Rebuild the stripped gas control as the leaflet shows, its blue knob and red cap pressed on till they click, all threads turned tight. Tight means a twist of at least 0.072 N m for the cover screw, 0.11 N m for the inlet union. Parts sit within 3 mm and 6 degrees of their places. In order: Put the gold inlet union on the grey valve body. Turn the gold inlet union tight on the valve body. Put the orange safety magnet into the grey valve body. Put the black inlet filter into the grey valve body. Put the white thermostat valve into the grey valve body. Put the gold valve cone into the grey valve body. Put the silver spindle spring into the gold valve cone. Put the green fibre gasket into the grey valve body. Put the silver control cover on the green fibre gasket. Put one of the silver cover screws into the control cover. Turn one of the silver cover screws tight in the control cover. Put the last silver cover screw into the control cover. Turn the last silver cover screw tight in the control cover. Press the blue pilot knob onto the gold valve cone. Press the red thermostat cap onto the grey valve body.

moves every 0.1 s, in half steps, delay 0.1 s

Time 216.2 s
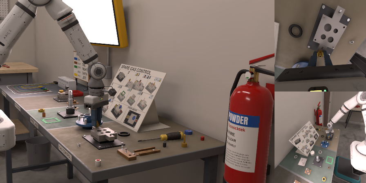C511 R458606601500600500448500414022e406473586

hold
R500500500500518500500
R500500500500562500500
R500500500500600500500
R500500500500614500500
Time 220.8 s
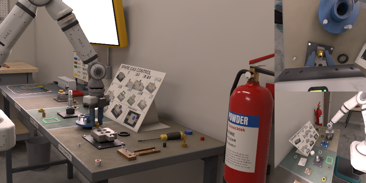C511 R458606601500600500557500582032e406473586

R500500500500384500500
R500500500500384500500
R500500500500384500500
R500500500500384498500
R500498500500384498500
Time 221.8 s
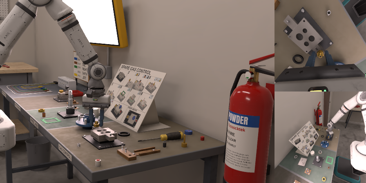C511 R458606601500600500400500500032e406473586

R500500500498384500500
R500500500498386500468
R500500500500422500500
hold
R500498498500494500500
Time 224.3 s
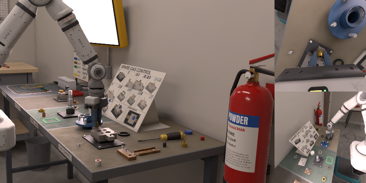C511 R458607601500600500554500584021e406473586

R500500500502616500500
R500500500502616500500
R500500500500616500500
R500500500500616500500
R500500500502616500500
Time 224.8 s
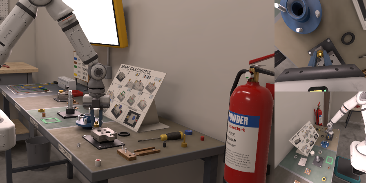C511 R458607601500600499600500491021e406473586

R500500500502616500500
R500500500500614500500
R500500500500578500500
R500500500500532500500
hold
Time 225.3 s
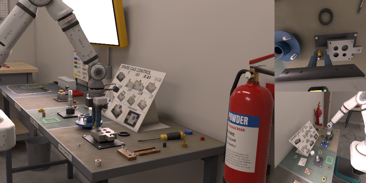C511 R458607601500600500549500413021e406473586

hold
R500498500502498500511
hold
R500498500500500500500
hold
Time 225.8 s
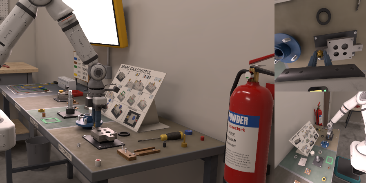C511 R458607601500600500546500411025e406473586

R500500500500496500500
R500500500500460500500
R500500498500414500500
R500500500500388500500
R498500500500380500500
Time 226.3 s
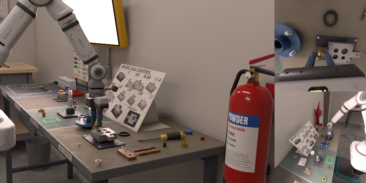C511 R459607601500600500572500430032e406473586

R498500500500380500500
R500500500500380500500
R500500500500380500500
R500500500500380500500
R500500500500380500500
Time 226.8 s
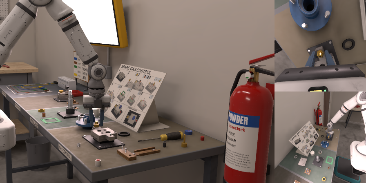C511 R458607601500600500594501534032e406473586

R500498500500382500500
R500500500500382500500
R500500500500380500500
R500500500500380500500
R500498500500384500468
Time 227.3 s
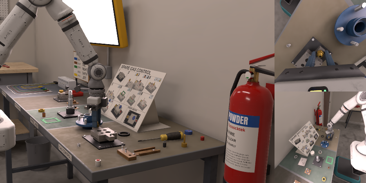C511 R458607601500600500510500599032e406473586

R500498498500422500500
R500500498500468500500
hold
R500500500500502500500
R500500500500540500500
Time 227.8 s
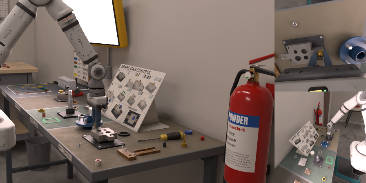C511 R458607601500600500454500589021e406473586

R500500500500588500500
R500500500500614500500
R500500500500618500500
R500500500500620500500
R500500500500620500500
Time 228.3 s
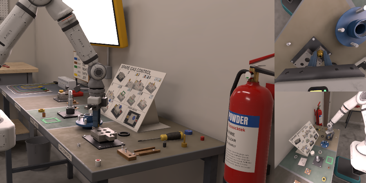C511 R458607601500600500528500596021e406473586

R500500500500618500500
R500500500500618500500
R500500500500620500500
R500500500502618500500
R500500500502600500500
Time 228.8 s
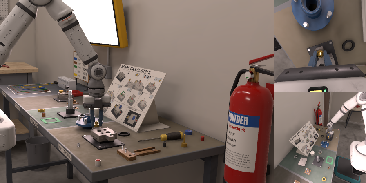C511 R458607601500600499599500517021e406473586

R500500500500578500500
R500500500500548500500
hold
hold
R500500500500500500511
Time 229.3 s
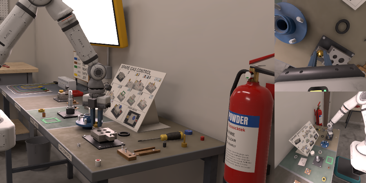C511 R458607601500600500591500459021e406473586

hold
hold
hold
hold
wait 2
R500484500
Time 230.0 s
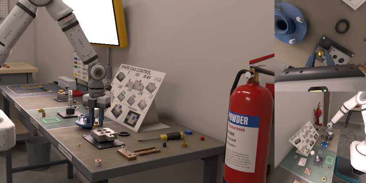C511 R458607601500600500591500459032e406473586

R498468502
R487452513504496498500
R472448528508490497500
R450456550512480497500
R430470572518472495496
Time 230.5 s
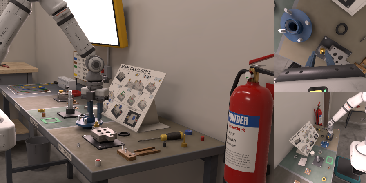C511 R456598604501600503593500462032e398468585

R420480583520470494500
R417482585522470496500
R417486585522470498500
R415490585522470498500
R415494585522468500500
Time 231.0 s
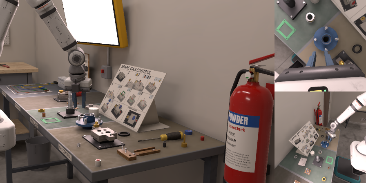C511 R435592625502598520599500488028e383462587

R413498585522468502500
R413502585522470502500
R413506585522470504500
R412510583523468506500
R412514583523468506500
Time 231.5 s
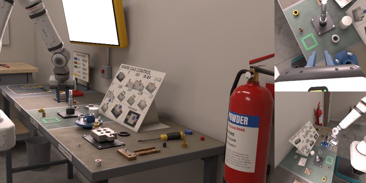C511 R412592648493592539599500517028e377461592

R412516583523470506500
R412518581521470508500
R418522575519472510500
R427528566517476509500
R453536542512484505500
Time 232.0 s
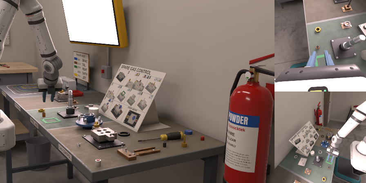C511 R389596670475583551590500544028e378466606

R478540520506492503500
R495526506
hold
hold
hold
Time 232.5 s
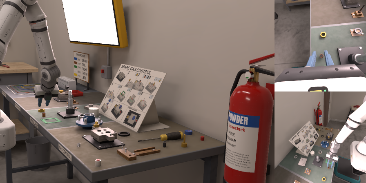C511 R383603676469579553586500551028e381472616

hold
hold
hold
R498514502
R498528506500498500500
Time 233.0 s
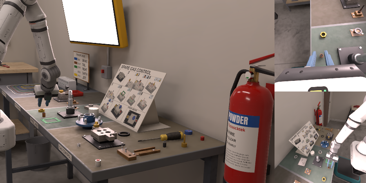C511 R383603676469579553586500550028e381472616

R501534508
R503534508
R500528504
R498522500
R500512500
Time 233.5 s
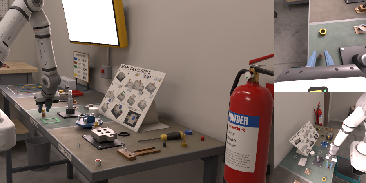C511 R383612678468579553586500551028e385477623

R500504500
hold
hold
R500500500500500500472
hold
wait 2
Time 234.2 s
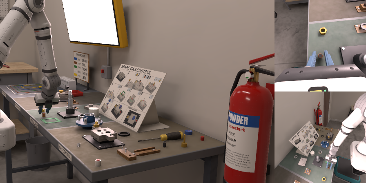C511 R383613678468579553586500551024e386479624

hold
hold
hold
hold
R505474494500502500500
R515450485500506500500
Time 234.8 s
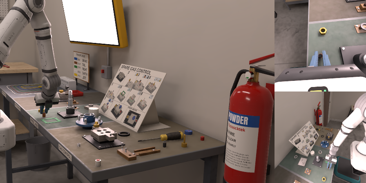C511 R383613678468579553586500551014e386479624

R541444459500516500500
R567452436500528500500
R582460421500532500500
R586464417500534500500
R586468417500536500500
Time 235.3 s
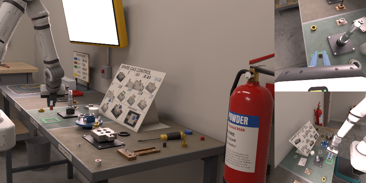C511 R398600663480579559595500532014e385469606

R587470415498536500500
R589472412498534500500
R589476412498536498500
R589482412500536498500
R589486412500536500500
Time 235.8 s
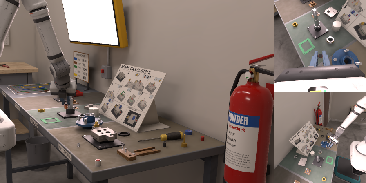C511 R421592639500579562600500499014e385463587

R591490410500536500500
R593492408498536500500
R591498408498538500500
R591502408498538498500
R591504408500536498500
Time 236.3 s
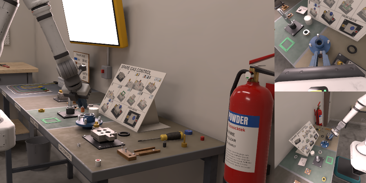C511 R444590615520579558594501466014e388463576

R591506408500536500500
R587510413498536500500
R578516421498532500500
R552528446500522498500
R526538472500512498500
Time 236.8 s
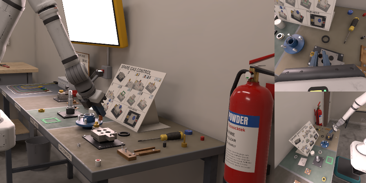C511 R466593592537579549579501439014e397466567

R509528491
hold
hold
R500498500
hold
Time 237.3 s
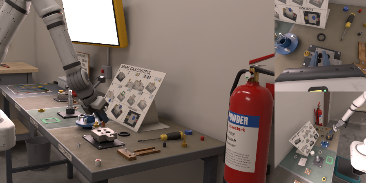C511 R468598590539579548577500437014e403469566

hold
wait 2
R505514510
R507528515
R507530511
R502520504
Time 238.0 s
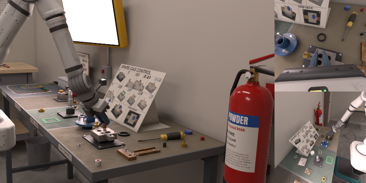C511 R469601592539579548577500437014e406471567

R498510500
hold
hold
R500510500
R500516500
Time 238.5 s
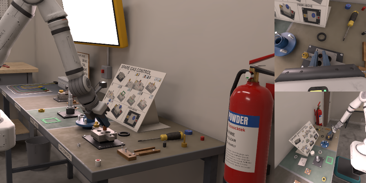C511 R469603592539578548577500437014e408473567

R500520500
R500522500498500502500
R500524500
R498524500
R498524500
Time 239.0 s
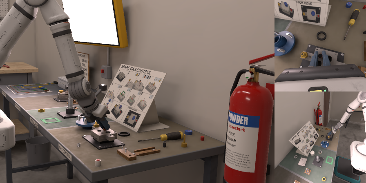C511 R469606592540578548577500437014e411475567

hold
R498522500
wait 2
R498516500
R498512500
R498506500
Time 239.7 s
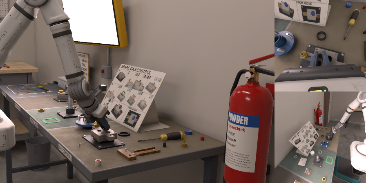C511 R469606592540578548577500437014e411475566

R498502500498500502510
R498502500498500502506
hold
R502502498
hold
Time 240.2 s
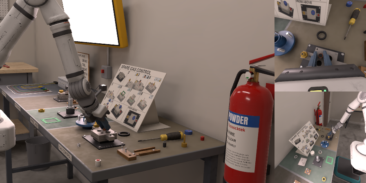C511 R469606592539579548577500437020e411475567

hold
R506480498
R518462495500502500500
R549458486502504500500
R584468477502506500505
R604478471502508500500
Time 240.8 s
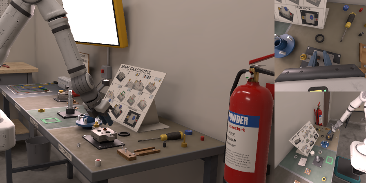C511 R474600591540579547576500436020e408473566

R606484471502510498500
R606488471502510498500
R608496471500510498500
R610504471500510498500
R608510471502510498500
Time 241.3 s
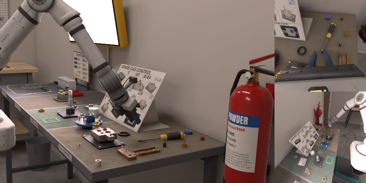C511 R503596583544578545571501430025e417480563

R602514470502510498500
R592518472502508498500
R565524483500506498500
R533530491500504498500
R512520497
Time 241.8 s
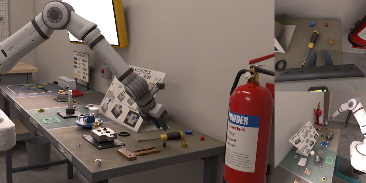C511 R528601575548577542566501424025e431495560

hold
R500500500
hold
hold
hold
hold
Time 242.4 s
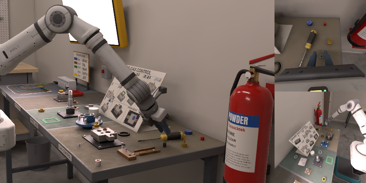C511 R530603575549577542565500424025e432497560

hold
R502520500
R506540500
R506546500
R504538500
R500522500
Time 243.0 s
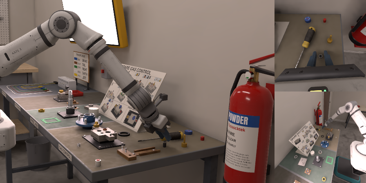C511 R531611575548577542565500424025e435502560

hold
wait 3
R500500500500500500475
hold
hold
hold
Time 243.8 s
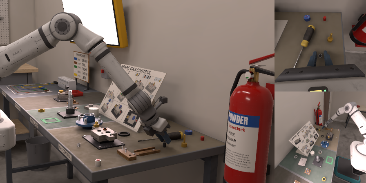C511 R531613575549577542565500424019e437504560

hold
hold
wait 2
R492478501
R478458500
R444454501500496500500
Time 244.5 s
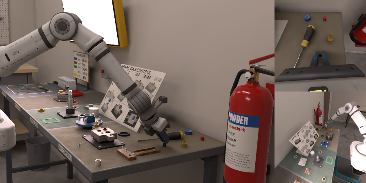C511 R530611575549577542565500424012e436502560

R412462503500494500500
R394466505500494500500
R388470503500494500500
R388472503500494502500
R388472505500492502500
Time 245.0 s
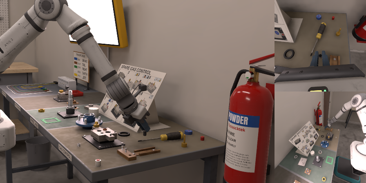C511 R507601576548576543568499427012e422485560

R386474507500492502500
R384476507500490500500
R389480511500488500500
R397488514500488502500
R427508512500490502500
